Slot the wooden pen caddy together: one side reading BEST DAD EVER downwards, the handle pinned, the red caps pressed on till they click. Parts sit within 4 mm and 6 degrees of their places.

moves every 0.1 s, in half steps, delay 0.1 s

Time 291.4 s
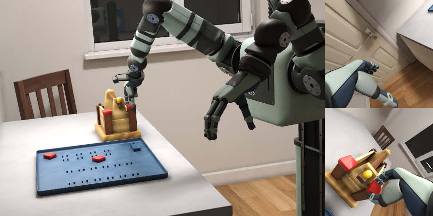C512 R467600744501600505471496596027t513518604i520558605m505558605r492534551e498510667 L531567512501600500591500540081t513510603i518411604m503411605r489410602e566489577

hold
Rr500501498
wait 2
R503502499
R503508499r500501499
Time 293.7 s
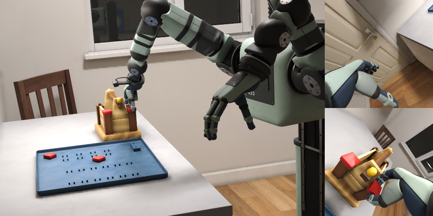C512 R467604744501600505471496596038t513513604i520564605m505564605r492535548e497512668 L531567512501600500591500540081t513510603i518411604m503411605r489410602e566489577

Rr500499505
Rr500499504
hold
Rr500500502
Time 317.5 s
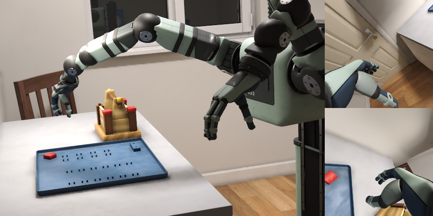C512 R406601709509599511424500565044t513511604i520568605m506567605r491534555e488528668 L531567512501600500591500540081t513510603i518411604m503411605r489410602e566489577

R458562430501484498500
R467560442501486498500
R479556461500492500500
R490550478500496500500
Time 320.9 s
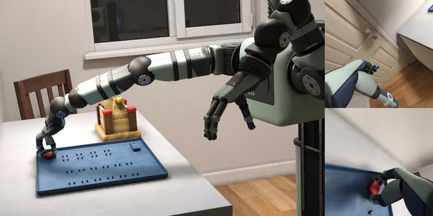C512 R396628696509599514418499558030t513517604i520560605m506560605r491534555e483558670 L531567512501600500591500540081t513510603i518411604m503411605r489410602e566489577

R504500500t499499500i500494500m500501500
Rt500504499i500498499m500498499
R504498500t501513497i499495498m499495498r500500498
R504488500t502521495i499492498m499491497
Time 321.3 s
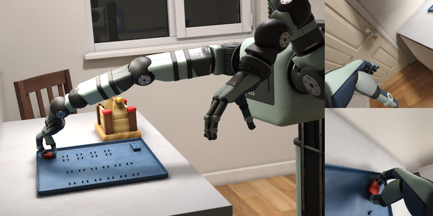C512 R396628696509599514418499558028t513518604i520559605m505559605r491534555e483558670 L531567512501600500591500540081t513510603i518411604m503411605r489410602e566489577

R505470503t502520495i499491498r500500497
R510448511500502500500i499490498m500490497
R514432523502506501500t502519495r500500498
R523426547502512501500r500500498
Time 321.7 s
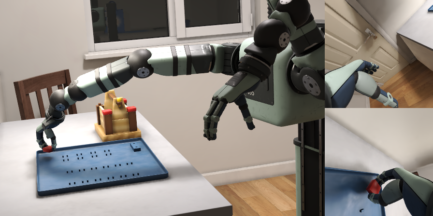C512 R397619698509599514420499559027t513519604i520558605m505559605r491534552e484548668 L531567512501600500591500540081t513510603i518411604m503411605r489410602e566489577

R533424572500518500500r500500498
R541432591500522500500
R542444596502522501500r500501498e508456521
R544452600502524501500e507466528
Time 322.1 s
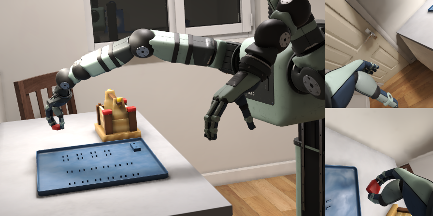C512 R406604717511599513430498571027t513519604i520558605m505558605r491534550e486534672 L531567512501600500591500540081t513510603i518411604m503411605r489410602e566489577

R546460601500524500500e506474536
R547466604500524500500r500501498
R547470606502526501500
R547476606502526501500
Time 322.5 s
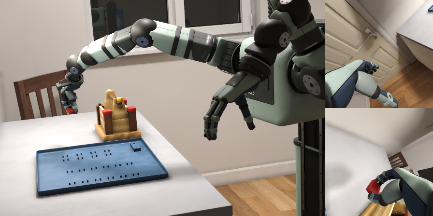C512 R416597739513599511444498583027t513519604i520558605m505558605r491535547e487528681 L531567512501600500591500540081t513510603i518411604m503411605r489410602e566489577

R549480607502526501500
R547484606502526501500
R547488604502526501500
R543496594502522501500
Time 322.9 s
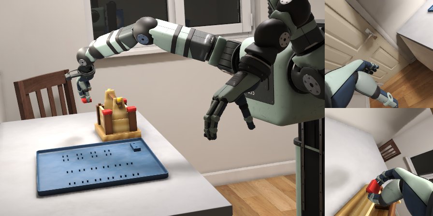C512 R426594763514599509462497593027t513519604i520558605m505558605r491535547e489529694 L531567512501600500591500540081t513510603i518411604m503411605r489410602e566489577

R538504580500520500500
R531512564500516500500
R524518545502510501500
R514520523502506501500
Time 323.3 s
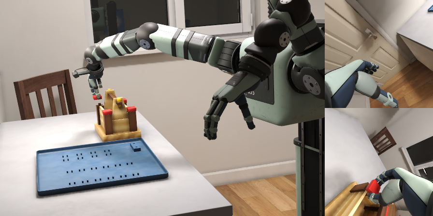C512 R433597778515599507474497596027t513519604i520558605m505558605r491535547e490535704 L531567512501600500591500540081t513510603i518411604m503411605r489410602e566489577

R506518506
R503510499
hold
hold
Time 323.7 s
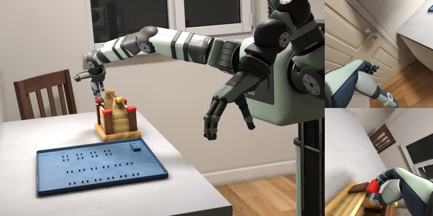C512 R433600779515599507475497597027t513519604i520558605m505558605r491535547e490537705 L531567512501600500591500540081t513510603i518411604m503411605r489410602e565489576

hold
hold
hold
R504498498
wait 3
R502498497
hold
hold
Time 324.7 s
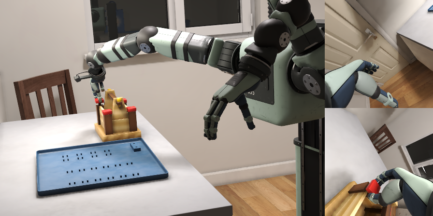C512 R433600778515599507475497597027t513519604i520558605m505558605r491535547e490537705 L531567512501600500591500540081t513510603i518411604m503411605r489410602e565489577

hold
R504498500500498500500
R503498502497496501500
R504500500
R503502499
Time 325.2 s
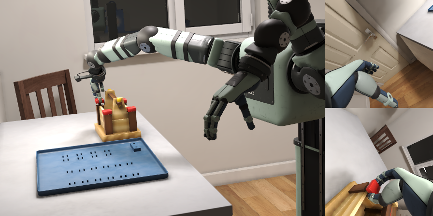C512 R433600779515599506473498596027t513519604i520558605m505558605r491535547e490537705 L531567512501600500591500540081t513510603i518411604m503411605r489410602e565489577

R503504499
R506506501t503520494i498490497r500501500
R504504500
R503502499
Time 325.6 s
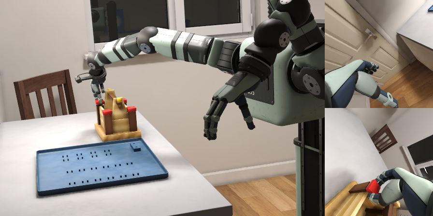C512 R434602779515599506473498596027t514519604i520558605m505558605r491536547e490538706 L531567512501600500591500540081t513510603i518411604m503411605r489410602e565489577

R502502497
hold
R503498499
hold
hold
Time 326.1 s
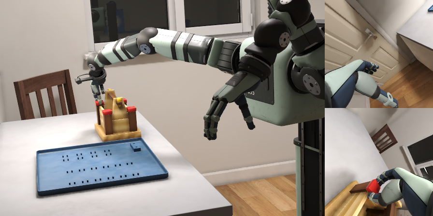C512 R433602779515599506473498596026t514519604i519559605m505558605r491536547e490538706 L531567512501600500591500540081t513510603i518411604m503411605r489410602e565489577

hold
Rt500510498i500495499m500495499
Rt499500500i500499500m500499500
Rt500499500i500501500m500501500
hold
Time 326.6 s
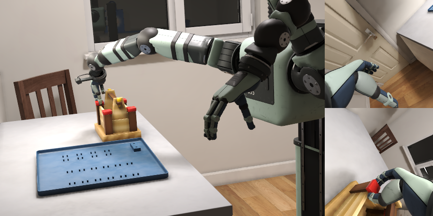C512 R433602779515599506473498596029t514517605i520559605m505559605r491536547e490538706 L531567512501600500591500540081t513510603i518411604m503411605r489410602e565489577

Rt501500500i500501500m500501500
Ri500501500m500501500
Rt500496500i500505500m500505500
Rt499494500i500506500m500506500r500499504
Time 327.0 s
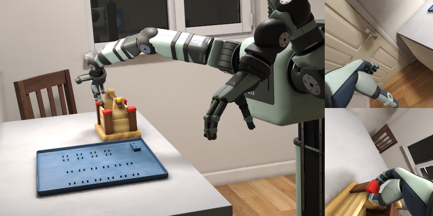C512 R433602779515599506473498596031t514516605i520561605m505560605r491536547e490538706 L531567512501600500591500540081t513510603i518411604m503411605r489410602e565489577

Rt499495500r500498505
Rt499498500m500503500r500498506
Rr500499504
Rr500499503
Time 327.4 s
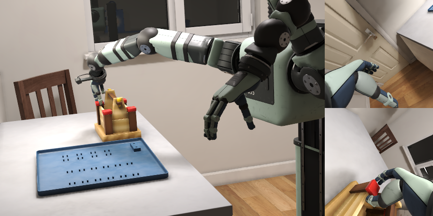C512 R433602779515599506473498596042t513512605i520566605m505566605r491534553e490538706 L531567512501600500591500540081t513510603i518411604m503411605r489410602e565489577

Rr500500502
hold
R504492498
R504484498
R502478501
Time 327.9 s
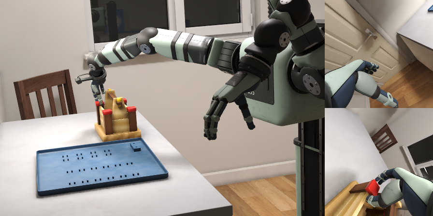C512 R433602779515599506473498596042t513512605i520566605m506567605r491534555e490537706 L531567512501600500591500540081t513510603i518411604m503411605r489410602e565489577

R501476506
R498482515
R490494527
R491504530
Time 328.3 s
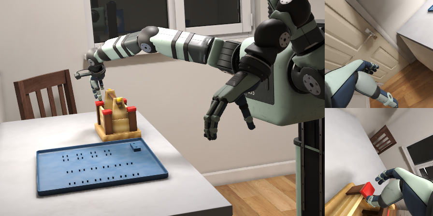C512 R432598782515599506473498596042t513512605i520566605m506567605r491534555e491542711 L531567512501600500591500540081t513510603i518411604m503411605r489410602e565489577

R496506521
R501506510
R503508499
R505512496
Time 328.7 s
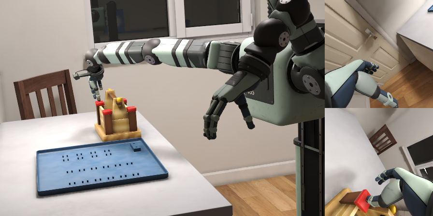C512 R431599786514599506473498596042t513512605i520566605m506567605r491534555e494550716 L531567512501600500591500540081t513510603i518411604m503411605r489410602e565489576

R506520499
R504528500
R503532502
R504534505t502497501
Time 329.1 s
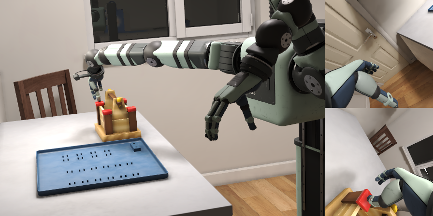C512 R431600785513599506473498596039t511515604i520566605m506567605r491534555e494552717 L531567511500600500591500540081t513510603i518411604m503411605r489410602e565489577

Rt503495501
Rt503493502
R504534509502500497500
Rt504491502
R504524509
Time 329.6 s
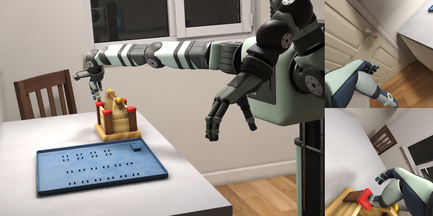C512 R431600784513599506473498596037t511516604i520566605m506567605r491534555e494552717 L531567511500600500591500540081t513510603i518411604m503411605r489410602e565489576

R504506509t505490502
R502494508t504490501
R501486503t503492501
R502486489
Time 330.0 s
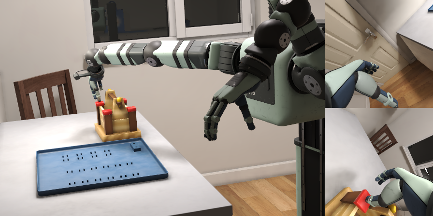C512 R431599786515599505473499596046t515508605i520566605m506567605r491534555e494550717 L530567512501600499591500540081t513510603i518411604m503411605r489410602e565489577

R511490474t498503500
R518494467t497506499
R518502471503498499500
R513512482
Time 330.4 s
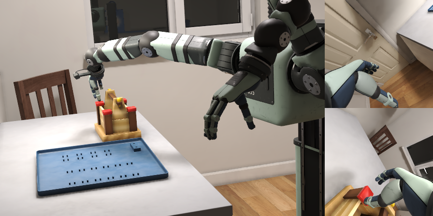C512 R432598781515599507472498596044t514510605i520566605m506567605r491534555e491538707 L531567511500600500591500540081t513510603i518411604m503411605r489410602e566489576

R508518491
R505518496
R504512498
R504506498
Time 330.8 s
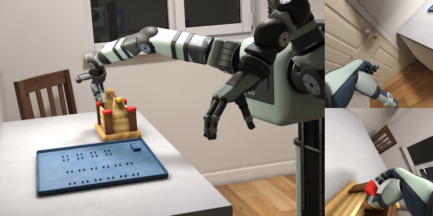C512 R434602779515599507472497596042t513512605i520566605m506567605r491534555e490538705 L530566512501600499591500540081t513510603i518411604m503411605r489410602e565489577

hold
R503498499
hold
hold
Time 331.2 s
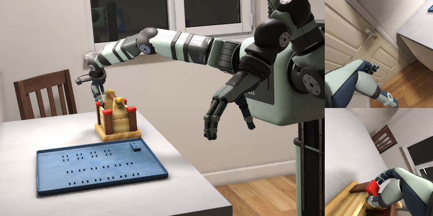C512 R434603779515599508472497596042t513512604i520566605m506567605r491534555e490538706 L531567512501600500591500540081t513510603i518411604m503411605r489410602e566489577

R503500499t500501500i500499500m500498500
Rt500505500i500495500m500495500
Rm500495500
Rt500505500i500495500m500495500
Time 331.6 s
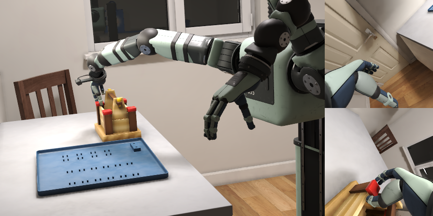C512 R433603779515599507472497596037t513514605i520564605m505564605r491534555e490539706 L531567512501600500591500540081t513510603i518411604m503411605r489410602e565489577

Rt500504500i500495500m500495500
Rt500504500i500495500m500495500
Rt500499500i500495500m500495500
Rt500504499i500498499m500498499
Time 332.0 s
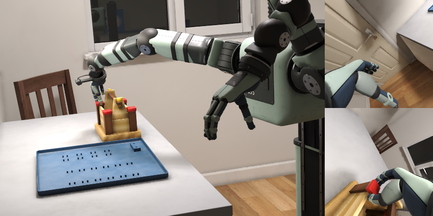C512 R433603779515599507472497596029t513517605i520559606m506559606r491534555e490539706 L531567512501600500591500540081t513510603i518411604m503411605r489410602e565489577

R504494498t501513497i500496499m500496498r500500499
R504492498t501521495i499494498m499494497r500500497
R503488499t501521495i499492498m499492497
R503486499t501520495i499490498m499490497
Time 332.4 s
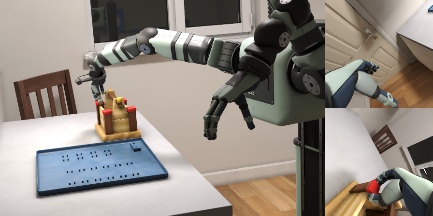C512 R433602779515599507472497596027t513519604i520559605m505558605r491534553e490538706 L531567512501600500591500540081t513510603i518411604m503411605r489410602e565489577

R504486498r500500498
R504490498r500500498
Ri499490497r500500498
hold
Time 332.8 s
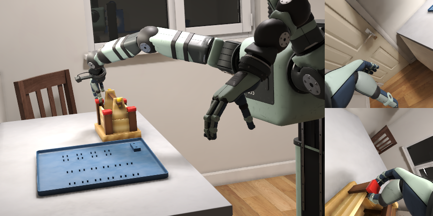C512 R433600779515599507472497596027t513519604i520558605m505558605r491534551e490537705 L531567512501600500591500540081t513510603i518411604m503411605r489410602e566489577

Rr500501498
hold
hold
R503502499r500501498
R503506499
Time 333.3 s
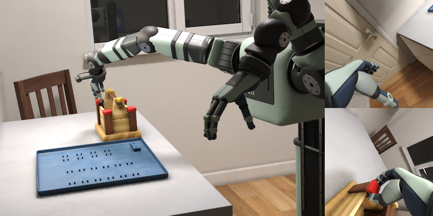C512 R433601779515599507472497596027t513518604i520558605m505558605r491535548e490537706 L531567512501600500591500540081t513510603i518411604m503411605r489410602e566489577

R504508498
R504508498
R503508499
R503506499
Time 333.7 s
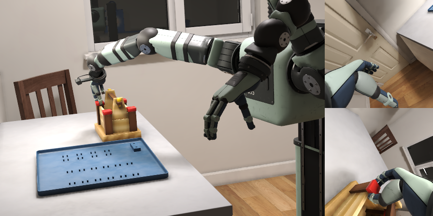C512 R433603779515599508472497596027t513518604i520558605m505558605r491536547e490539706 L531567512501600500591500540081t513510603i518411604m503411605r489410602e566489577

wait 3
Rt501510498i499495499m500495498
Rt501500500i500500501m500499500
Rt500499500i500501500m500501500
hold
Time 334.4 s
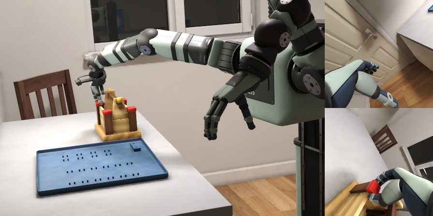C512 R433603779515599508472497596030t512516604i520559606m505559605r491536547e490539706 L531567512501600500591500540081t513510603i518411604m503411605r489410602e565489577

Rt500500499i500501499m500501500
Rt500499500i500501500m500501500
Rt500495500i500505500m500506500
Rt500493500i500507500m500508500r500499504
Rt501493500m500506500
Rt501494500i500503500r500500505
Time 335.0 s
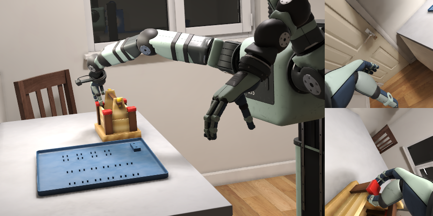C512 R433604779515599507472497596040t512512604i520565605m505565605r491535549e490539706 L531567512501600500591500540081t513510603i518411604m503411605r489410602e565489577

Rr500499505
Rt501498501
hold
Rt501500501r500500501
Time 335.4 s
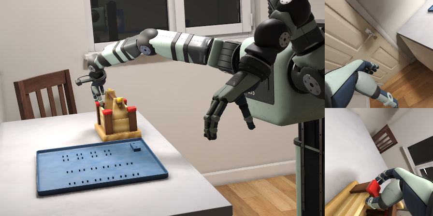C512 R433603779515599507472497596045t512509605i520567605m505567605r491534555e490539706 L531567512501600500591500540081t513510603i518411604m503411605r489410602e565489577

Rt501501500
hold
Rt501502500
hold
R503494499t501502500
R503484499t501503500
R503464499
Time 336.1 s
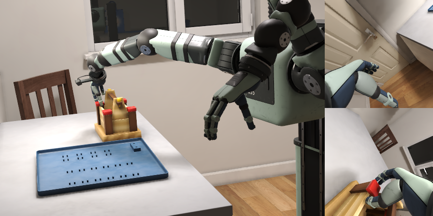C512 R433603779516599507472497596044t513510605i520567605m505567605r491534555e490538706 L531567512501600500591500540081t513510603i518411604m503411605r489410602e565489577

R504442498t500501500
R515428491
R529418480
R539428470e513430452
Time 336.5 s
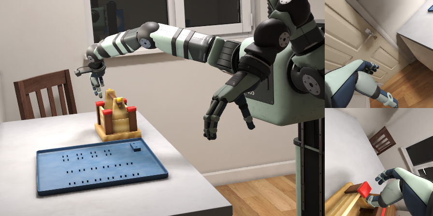C512 R435591778515599507472497596042t513512605i520567605m505567605r491534555e492527702 L531567512501600500591500540081t513510603i518411604m503411605r489410602e566489576

R546444463
R547466465
R541482471
R529496480
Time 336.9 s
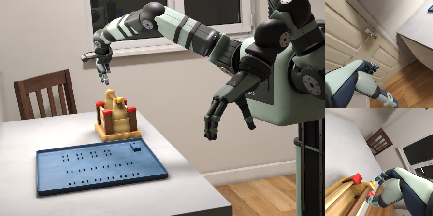C512 R444580770515599508472497596042t513512605i520567605m505567605r491534555e496514691 L531567512501600500591500540081t513510603i518411604m503411605r489410602e566489577

R516504489
R509506494
hold
hold
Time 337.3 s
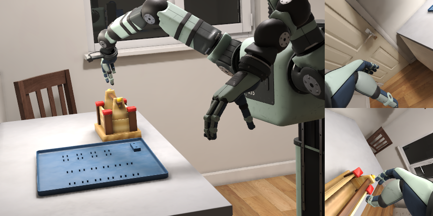C512 R447581768516598507472497596042t513512605i520567605m505567605r491534555e496513689 L531567512501600500591500540081t513510603i518411604m503411605r489410602e566489577

hold
hold
hold
hold
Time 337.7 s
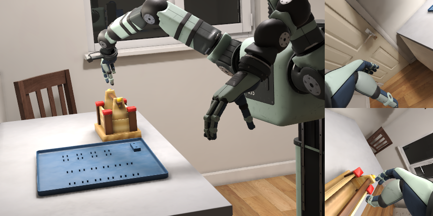C512 R447581768516598507472497596042t513512605i520567605m505567605r491534555e496513689 L531567512501600500591500540081t513510603i518411604m503411605r489410602e566489577

hold
hold
hold
hold
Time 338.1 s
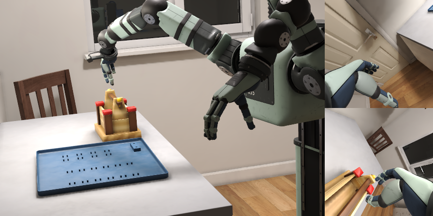C512 R447581768516598507472497596042t513512605i520567605m505567605r491534555e496513689 L531567512501600500591500540081t513510603i518411604m503411605r489410602e566489577

done
